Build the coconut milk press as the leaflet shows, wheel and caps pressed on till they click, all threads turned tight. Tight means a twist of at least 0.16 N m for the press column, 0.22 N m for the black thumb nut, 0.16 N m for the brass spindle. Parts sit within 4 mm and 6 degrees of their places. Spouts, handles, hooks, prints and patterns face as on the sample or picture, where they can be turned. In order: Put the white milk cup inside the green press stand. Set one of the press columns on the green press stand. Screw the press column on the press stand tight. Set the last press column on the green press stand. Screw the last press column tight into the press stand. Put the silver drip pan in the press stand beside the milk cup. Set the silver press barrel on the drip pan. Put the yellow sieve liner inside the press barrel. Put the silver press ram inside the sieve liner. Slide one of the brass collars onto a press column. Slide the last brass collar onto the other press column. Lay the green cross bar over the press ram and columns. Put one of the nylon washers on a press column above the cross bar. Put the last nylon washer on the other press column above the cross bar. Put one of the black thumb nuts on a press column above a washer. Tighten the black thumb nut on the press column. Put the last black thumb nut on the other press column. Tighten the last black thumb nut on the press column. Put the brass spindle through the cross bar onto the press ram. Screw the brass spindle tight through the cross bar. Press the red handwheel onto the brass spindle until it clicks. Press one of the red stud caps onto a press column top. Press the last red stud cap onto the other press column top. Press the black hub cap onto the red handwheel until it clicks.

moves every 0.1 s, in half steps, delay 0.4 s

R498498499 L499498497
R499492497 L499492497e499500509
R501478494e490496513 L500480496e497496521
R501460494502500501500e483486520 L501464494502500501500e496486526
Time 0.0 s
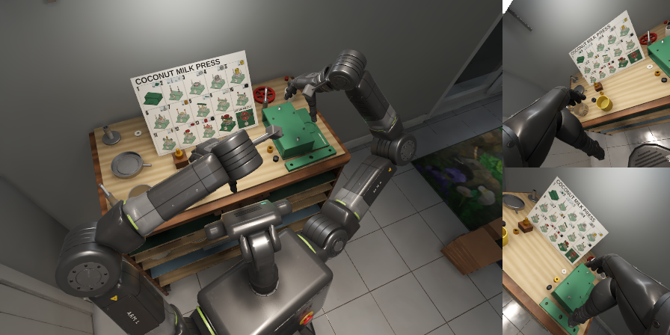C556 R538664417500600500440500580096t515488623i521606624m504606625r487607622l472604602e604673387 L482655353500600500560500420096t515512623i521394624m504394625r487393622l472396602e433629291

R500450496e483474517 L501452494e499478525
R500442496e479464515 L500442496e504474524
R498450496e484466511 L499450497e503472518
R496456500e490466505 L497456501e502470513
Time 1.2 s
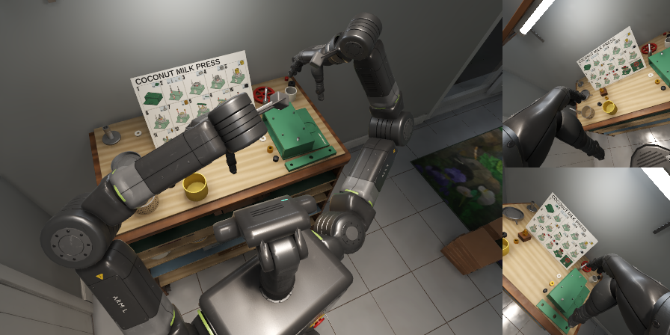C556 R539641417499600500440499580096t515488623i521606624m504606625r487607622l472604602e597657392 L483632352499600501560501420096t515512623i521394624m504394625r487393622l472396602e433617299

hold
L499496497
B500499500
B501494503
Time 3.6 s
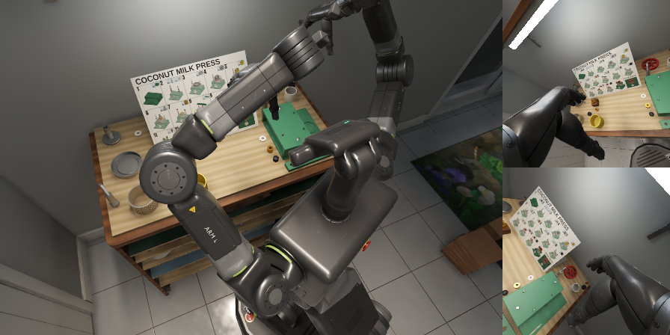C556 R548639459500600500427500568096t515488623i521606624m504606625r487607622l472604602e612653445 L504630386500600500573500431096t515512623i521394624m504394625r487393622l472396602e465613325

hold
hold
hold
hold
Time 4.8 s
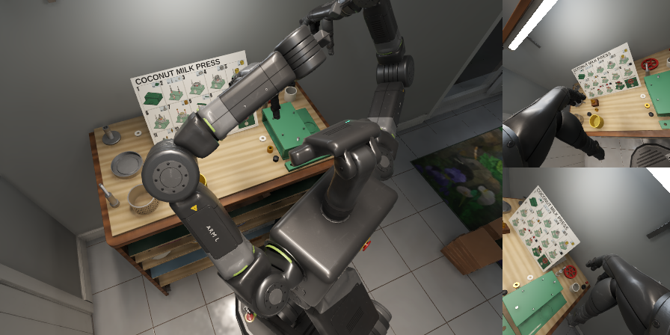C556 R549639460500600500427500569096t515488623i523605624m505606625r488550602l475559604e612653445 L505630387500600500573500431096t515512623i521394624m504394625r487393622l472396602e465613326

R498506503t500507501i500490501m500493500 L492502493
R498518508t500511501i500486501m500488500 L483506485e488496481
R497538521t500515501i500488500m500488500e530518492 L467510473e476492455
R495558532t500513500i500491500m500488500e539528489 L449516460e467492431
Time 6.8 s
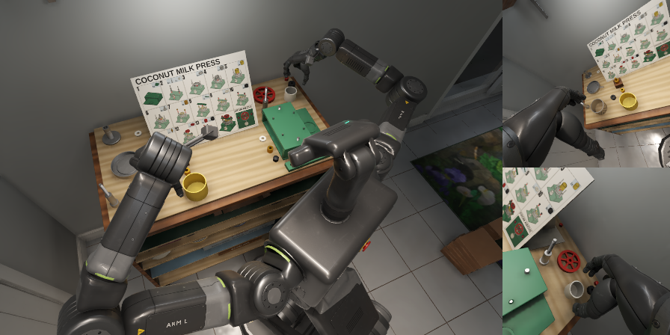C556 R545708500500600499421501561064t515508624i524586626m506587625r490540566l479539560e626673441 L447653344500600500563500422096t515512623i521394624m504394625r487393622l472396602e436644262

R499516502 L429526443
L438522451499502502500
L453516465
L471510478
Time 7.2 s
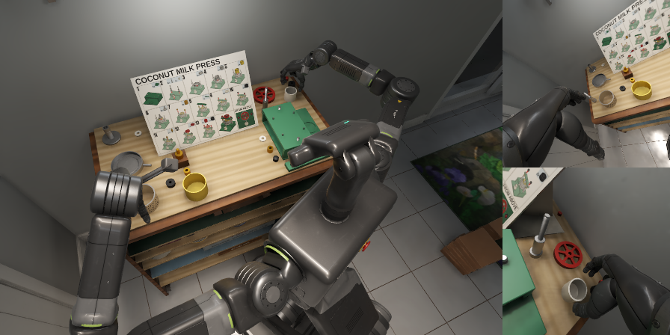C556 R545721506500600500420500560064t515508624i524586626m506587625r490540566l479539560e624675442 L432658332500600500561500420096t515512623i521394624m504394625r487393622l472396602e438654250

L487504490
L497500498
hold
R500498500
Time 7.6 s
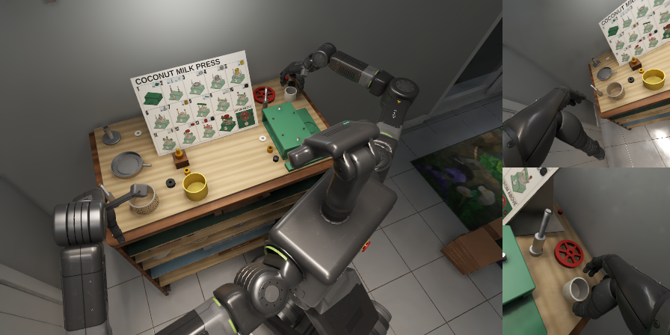C556 R545722506500600500420500560064t515508624i524586626m506587625r490540566l479539560e624675442 L419663323500600500560500420096t515512623i521394624m504394625r487393622l472396602e441662242

hold
hold
hold
R498496499
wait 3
R500504500
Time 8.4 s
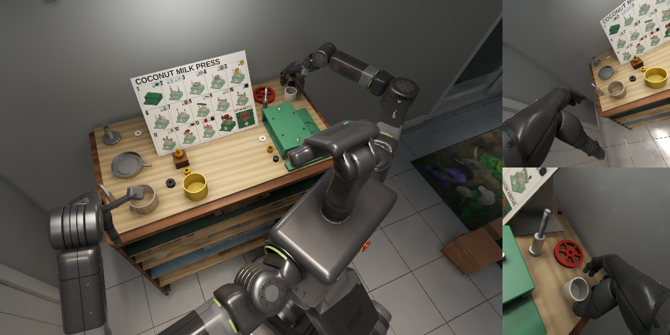C556 R545722506500600500420500560064t515508624i524586626m506587625r490540566l479539560e624675442 L419663323500600500560500420096t515512623i521394624m504394625r487393622l472396602e441662241

R499512502
R499520502
R498526499
R498524499
R498514499
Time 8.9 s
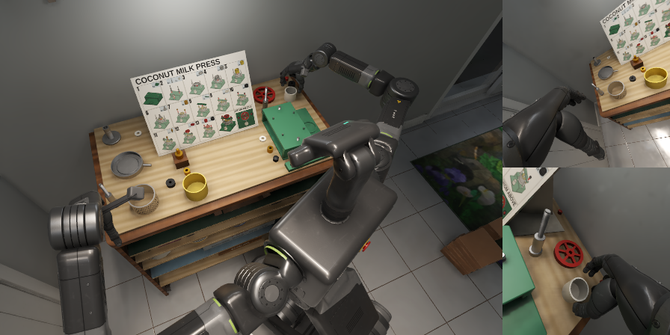C556 R545723506500600500420500560064t515508624i524586626m506587625r490540566l479539560e624675442 L419663323500600500560500420096t515512623i521394624m504394625r487393622l472396602e441662241

R500506500
hold
hold
hold
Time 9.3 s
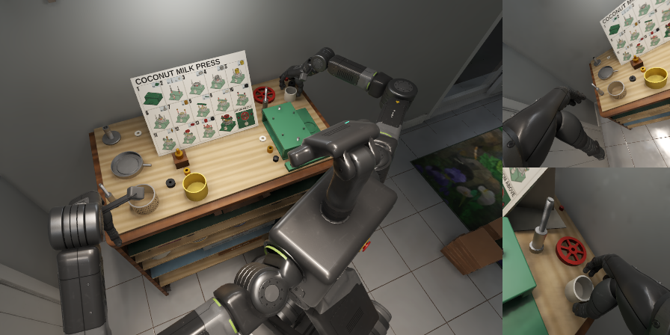C556 R544728506500600500420500560064t515508624i524586626m506587625r490540566l479539560e623676442 L419663323500600500560500420096t515512623i521394624m504394625r487393622l472396602e441662241

hold
R501500498t500505500i500496500m500495500
R501502498
Rt500505500i500496500m500495500
R500500500t500504500i500495500m500495500
Rt500504500i500495500m500495500
Rt500504500i500495500m500495500
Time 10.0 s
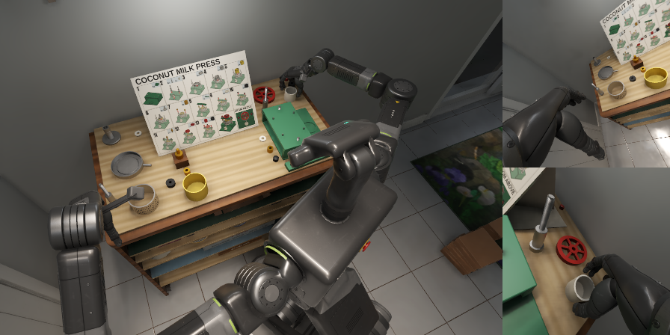C556 R544729506500600500420500560063t515508624i524586626m506586625r490540566l479539560e623676442 L419663323500600500560500420096t515512623i521394624m504394625r487393622l472396602e441662241

Rt500504500i500495500m500495500
Rt500499500i500494500m501500500
Rt500501500i500499500m500499500
Rt500507499i500499499m500497499r500500499l500500499
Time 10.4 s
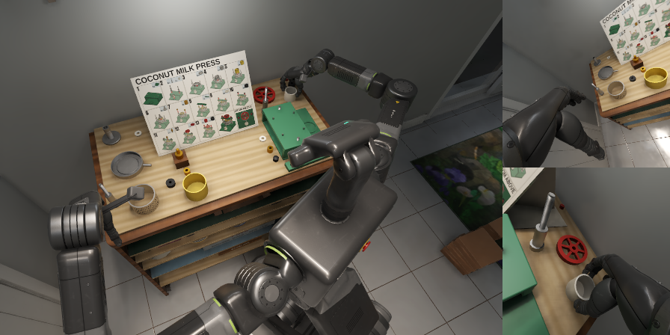C556 R545729506500600500420500560050t515514624i524580626m506579625r490540566l479539560e623677442 L419663323500600500560500420096t515512623i521394624m504394625r487393622l472396602e441662241

Rt501513498i499497499m500495498r500500497l500500497
Rt501513498i499495499m500494498l501500497
R500496500i499494500m500493499r500500497
R500492500m500493499r500500497l501501497
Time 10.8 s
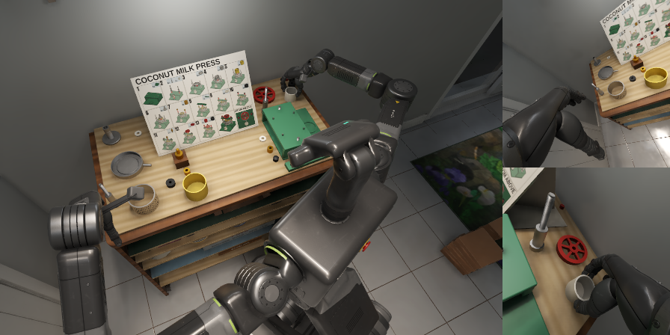C556 R545729506500600500420500560049t515513625i524576626m506577626r490540566l479539560e623677442 L419663323500600500560500420096t515512623i521394624m504394625r487393622l472396602e441662241

R500482500
R500470500500498500500r500500497
R507446509500490500500r500501497l500500498
R513424517501476498500
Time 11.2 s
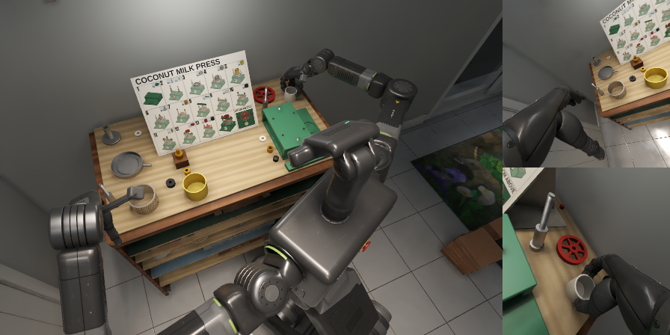C556 R545729506500600500420500560046t515516624i524576626m506577625r490540562l479539556e623676442 L419663323500600500560500420096t515512623i521394624m504394625r487393622l472396602e441662241

R516414524499456497500i500494499r500501497l500500498
R516416524498438499500
R510424518500434500500
R505432510502438501500t500512499r500501499l500501499e431472526
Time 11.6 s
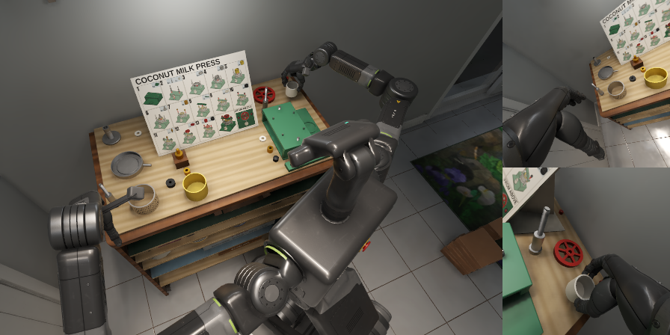C556 R546718508500600500415500553046t515516624i524576626m506577625r490541559l479540553e622675443 L419663323500600500560500420096t515512623i521394624m504394625r487393622l472396602e441662241

R504448500500450500500
R503464490500464500500 L499500497
R506480478501466498500i499495499r499501499l500501499
R511492467501464498500
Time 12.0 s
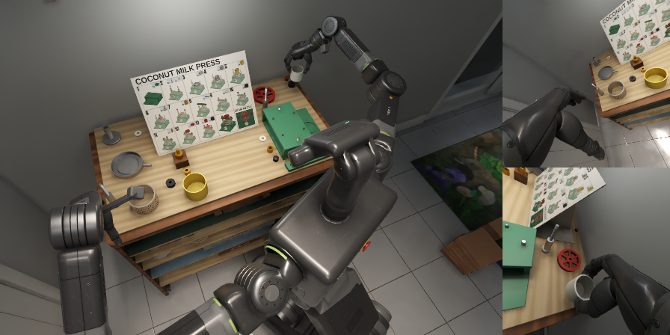C556 R549702512500600500400500510046t515515624i524576626m506576625r490541557l479540552e609671448 L419663323500600500560500420096t515512623i521394624m504394625r487393622l472396602e441662241

R512506453500454500500
R514516445498446499500
R516524438498436499500
R517530433500430500500
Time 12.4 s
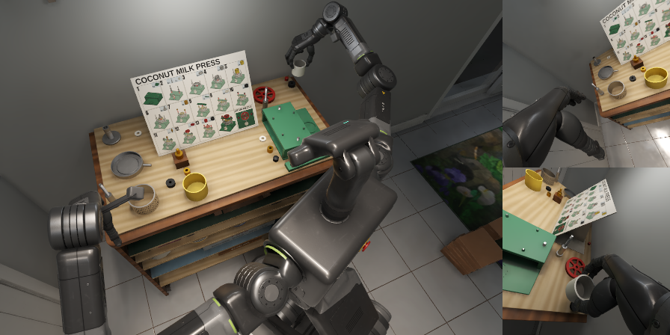C556 R550697508500600500402500482046t515515624i524576625m506576625r490542556l478542551e604669450 L419663323500600500560500420096t515512623i521394624m504394625r487393622l472396602e442662241

R518536431500428500500
R518536431498428499500e515508495
R518536431498426499500
R518536431498426499500
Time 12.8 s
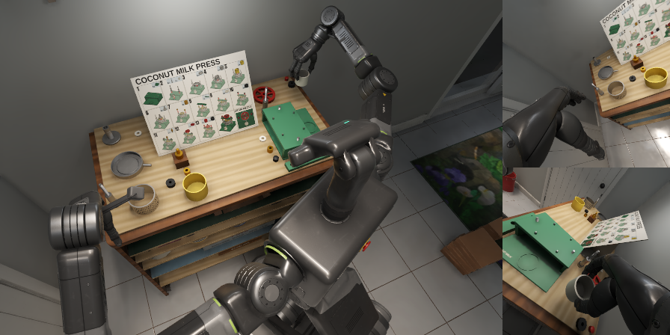C556 R553701497500600500416500445046t515515624i524576625m506576625r490542556l478542551e606671449 L419663323500600500560500420096t515512623i521394624m504394625r487393622l472396602e442662241

R518542427498426499500e517510494
R519544425498430499500e523498493
R519546425498448499500
R518546431500466500500t502512498r500501500
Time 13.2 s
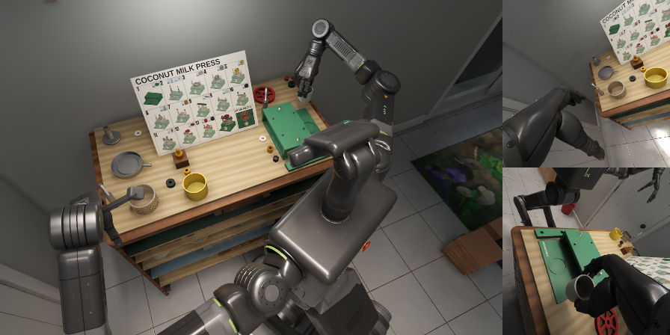C556 R557710481500600501463500407046t515515624i524576625m506576625r490542556l478542551e610674448 L419663323500600500560500420096t515512623i521394624m504394625r487393622l472396602e441662241

R513538452500482500500
R505526475
R502514489
hold
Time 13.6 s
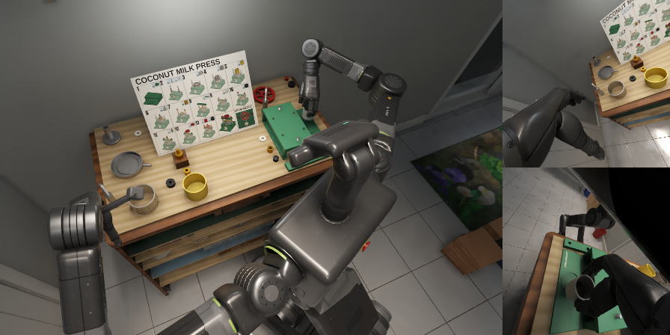C556 R561720465500600501503501400046t515515624i524576625m506576625r490543556l478542551e617675446 L419663323500600500560500420096t515512623i521394624m504394625r487393622l472396602e441662242

hold
hold
R500498500
hold
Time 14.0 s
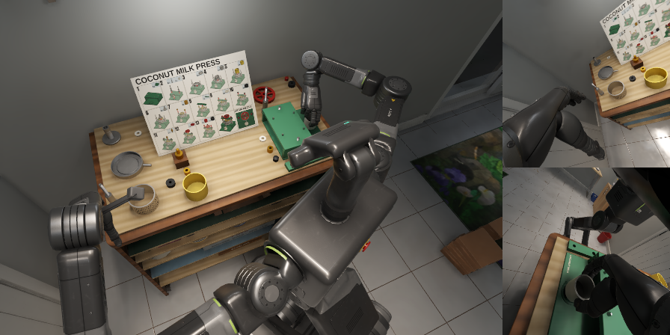C556 R561724462500600500506500400046t516515624i524576625m506576625r490543556l478542551e619676445 L419663323500600500560500420096t515512623i521394624m504394625r487393622l472396602e441662242

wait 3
Rt500512498
hold
hold
R500508500499500502500
R500516500
R500516500499500502500
R500510500
R500506500
R500504500
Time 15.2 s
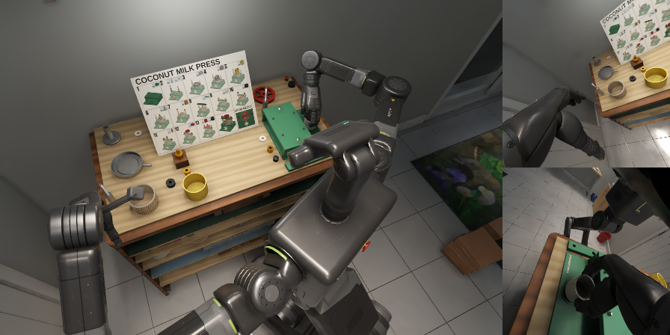C556 R562725462500600500505500400046t516516624i524576625m506576625r490543556l478542551e619676445 L419663323500600500560500420096t515512623i521394624m504394625r487393622l472396602e441662241

hold
hold
hold
hold
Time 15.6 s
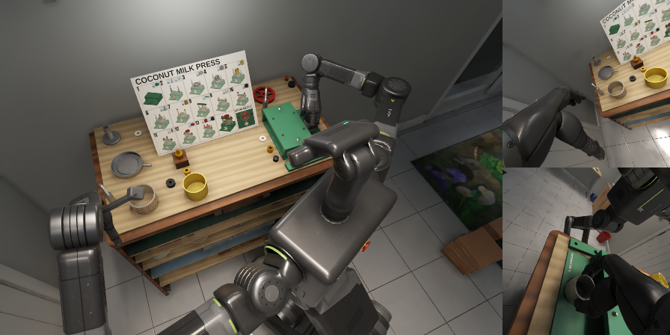C556 R562727462499600500506500400046t516515624i524576625m506576625r490543556l478542551e619677444 L419663323500600500560500420096t515512623i521394624m504394625r487393622l472396602e441662241

hold
Rt500506500i500497500m500497500
R500498500t500499500i500499500m500499500
Ri500501500m500501500
Rt500499500i500502500m500502500
Rt500499500i500503500m500503500
R500498500t500498500i500503500m500503500
R500488500t500495500i500506500m500506500r500498503l500499503
R498476499t500497500r500499503
R498470499m500503500r500498507l501498506
R500472500r500500504l501499503
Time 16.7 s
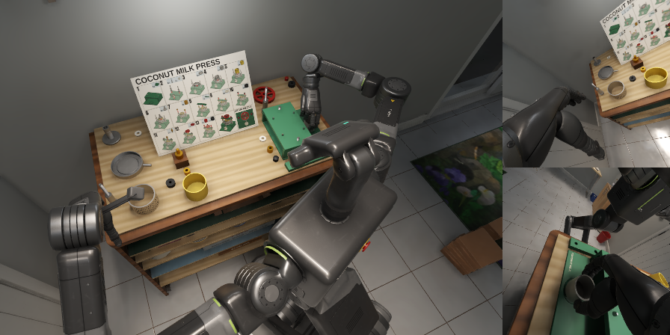C556 R562727462499600500506500400052t515513624i524579625m506579626r490543556l478542551e619677444 L419663323500600500560500420096t515512623i521394624m504394625r487393622l472396602e441662241

R500482500
Rr500500502l500500502
hold
Rr500500502
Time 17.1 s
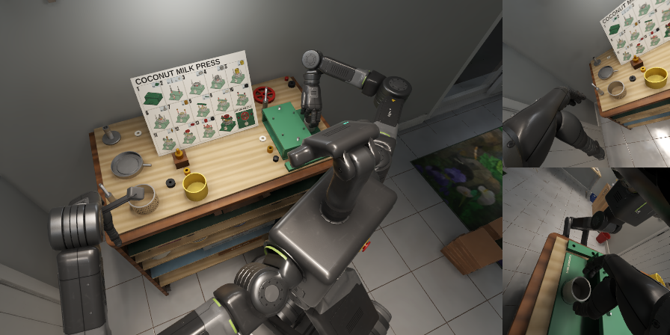C556 R561723462499600500506500400059t515510624i524584625m506584626r490541561l478540555e619676444 L419663323500600500560500420096t515512623i521394624m504394625r487393622l472396602e441662241

R498498499t500504500i500497500m500497500r500499503l501499502
R495490501500502500500t500509500i500492500m500491500
R490480505500506500500t500513500i500488500m500488500
R473470514500520500500t500503500i500499500m500499499
R457464521500536500500t500507500i499497500m500497499r500500498l500501499
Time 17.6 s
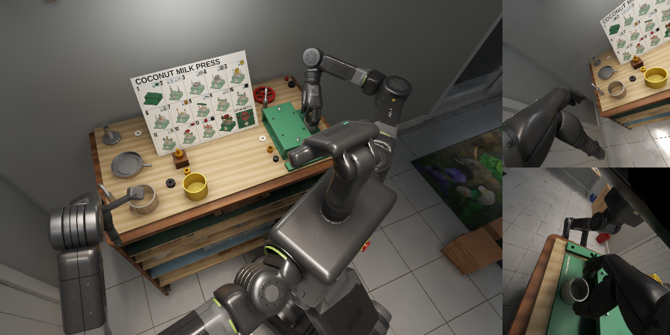C556 R561721462499600500505500400058t515510624i524583625m506583626r490541564l478539558e619676445 L419663323500600500560500420096t515512623i521394624m504394625r487393622l472396602e441662241

R452462522500552500500t500501500i500496500m500497500r501500500l500501500
R453466523500562500500t500503500m500496500r500500501e497486501
R456468523500566500500t499500500i500499500m500500501r500500501
R454470522500568500500t500506499i499498499m500498499r500500499
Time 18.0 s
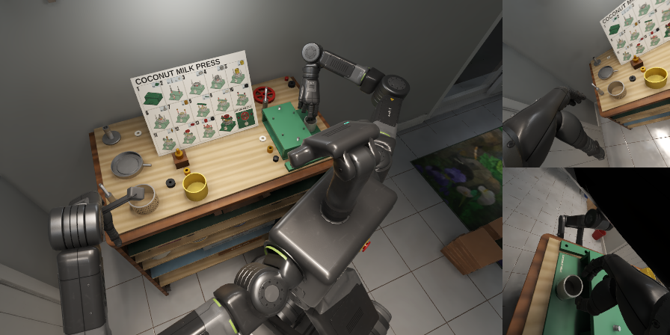C556 R557717464499600500495500400042t515519624i524576626m506576625r490540566l479539559e617675445 L419663322500600500560500420096t515512623i521394624m504394625r487393622l472396602e441662242

R454472522500568500500t500501500i500499500m500498500r499500500
R456470523500568500500t500502500i500497500r500500499
R456470523500568500500t500504499i500496499m500497499r500500498l500500499
R454470522500568500500t500499500i500501500m500500501r500500501l500499500
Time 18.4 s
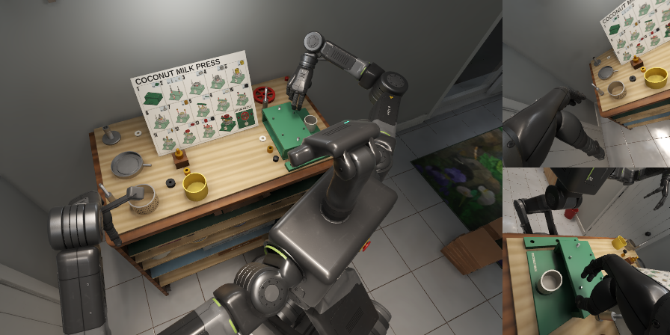C556 R546709470500600500445500416035t515522624i524572625m506573625r490540566l479539559e615673446 L419663323500600500560500420096t515512623i521394624m504394625r487393622l472396602e442662241

R454470522500568500500i500502500m500501500r500500501
R453472521500568500500t500497501
R452474522502568501500e496486502
R452476522502564501500e491482504
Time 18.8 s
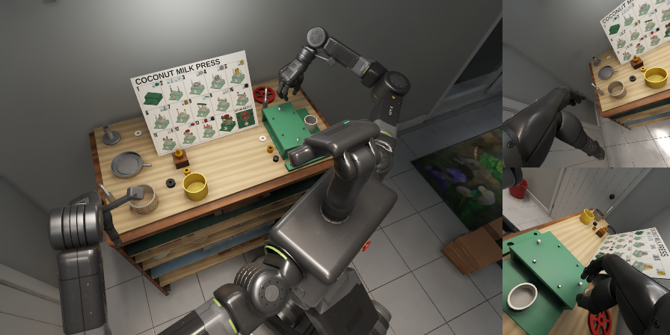C556 R536703475500600499411500454028t515526623i523568625m506570625r490540565l478539559e616672446 L419663323500600500560500420096t515512623i521394624m504394625r487393622l472396602e442662241

R452478522500558500500
R452484522500550500500
R460500520500532500500
R470512515500518500500
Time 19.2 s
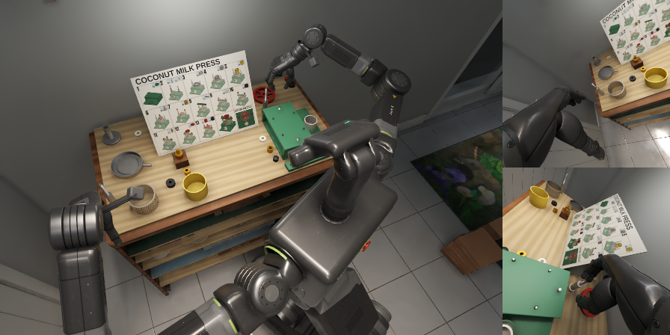C556 R527698479500600500400500497033t515523624i524571625m506571625r490540566l478539559e616670446 L419663323500600500560500420096t515512623i521394624m504394625r487393622l472396602e441662241

R486520508
R496520502
R500514500
R501504498
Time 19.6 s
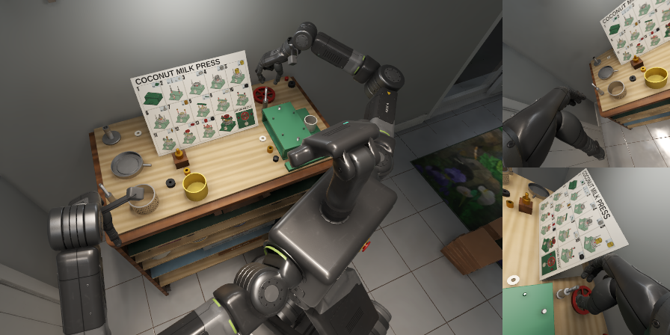C556 R518696484500600499404500527033t515523624i524571625m506571625r490540566l478539559e610668448 L419663322500600500560500420096t515512623i521394624m504394625r487393622l472396602e441662241

hold
hold
hold
R501506498
